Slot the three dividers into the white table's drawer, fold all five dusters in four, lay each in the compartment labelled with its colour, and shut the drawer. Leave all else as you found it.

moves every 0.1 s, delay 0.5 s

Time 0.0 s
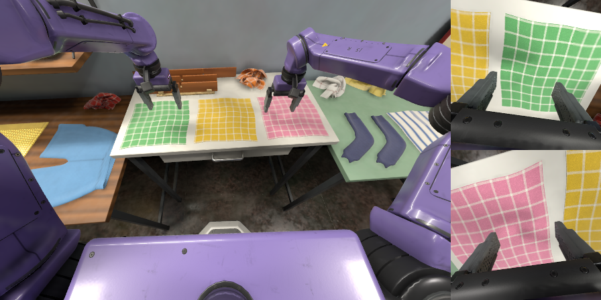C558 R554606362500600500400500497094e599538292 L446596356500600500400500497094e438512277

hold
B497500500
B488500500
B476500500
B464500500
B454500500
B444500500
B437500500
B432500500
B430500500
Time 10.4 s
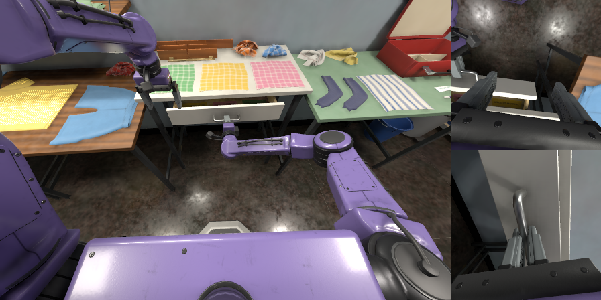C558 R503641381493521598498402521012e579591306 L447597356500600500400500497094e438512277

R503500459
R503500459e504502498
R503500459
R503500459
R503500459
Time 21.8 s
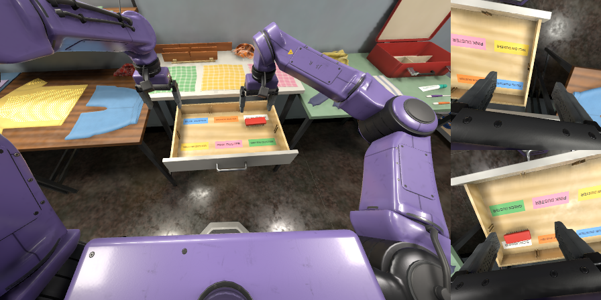C558 R530602358500600500400500492094e592562304 L447596356500600500400500497094e438513277

B505500500
B516500500
B530500500
B543500500
B553500500
B561500501
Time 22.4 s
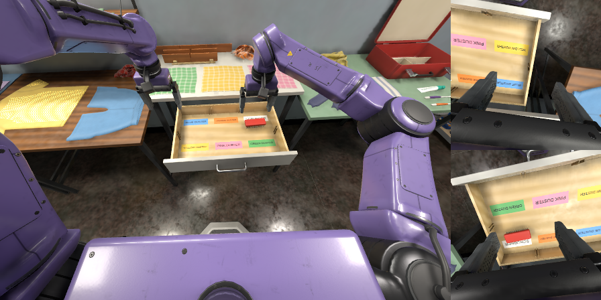C558 R530603358500600500400500492094e592562304 L447597356500600500400500497094e438512278

B566500501
B568500501
B566500501
B561500501
B553500500
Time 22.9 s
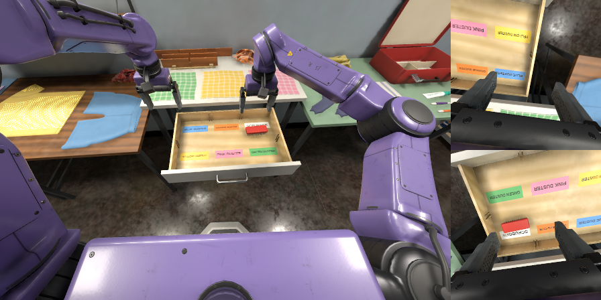C558 R530603358500600500400500493094e592562308 L447597356500600500400500497094e438512281

B542500500
B529500500
B515500500
B506500495
B506500483
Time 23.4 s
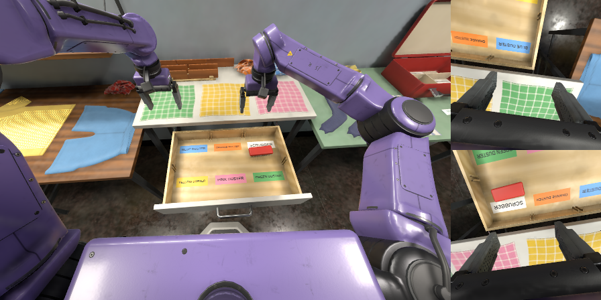C559 R530603358500600500400500492094e592562306 L447597355500600500400500497094e438512279

B512500467
R502501502 L502501502 B519499451
R503503504 L503502505 B524499439
R503502502 B528498429
B530498425
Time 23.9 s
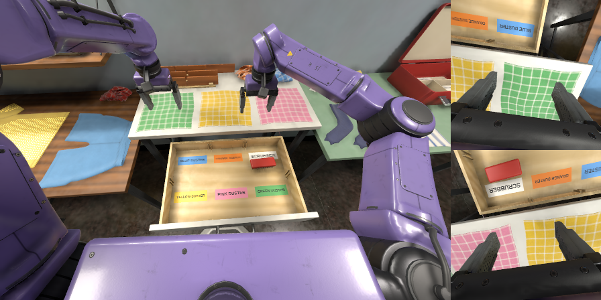C558 R530603358501600500400501492094e593562304 L447597356500600500400500497094e439512278

R502499498 L502499499 B531498422
B530498426
B528498430
L500500500 B524499440
R499499499 B519499453
